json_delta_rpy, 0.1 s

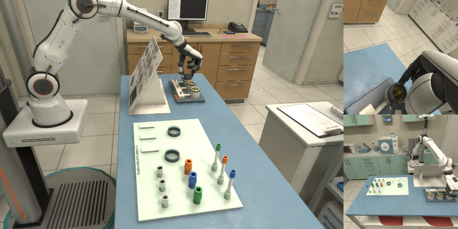R 742 257 69, -1 0 -100, 90 43 -1, 27, tips 21 33 176, 22 101 178, 9 61 93, -14 58 83, -30 58 75. Base. Camera 440 -939 541, 15 84 -52, 99 -16 4

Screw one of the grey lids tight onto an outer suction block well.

{"arm": {"position": {"x": 0.1, "y": 0.5, "z": 0.0}, "rotation": {"roll": 0.0, "pitch": -0.2, "yaw": -5.0}, "grip": 0.09, "middle": {"middle_x": 0.0, "middle_y": 0.6, "middle_z": -1.2}, "little": {"little_x": -0.3, "little_y": 0.5, "little_z": -1.0}}}
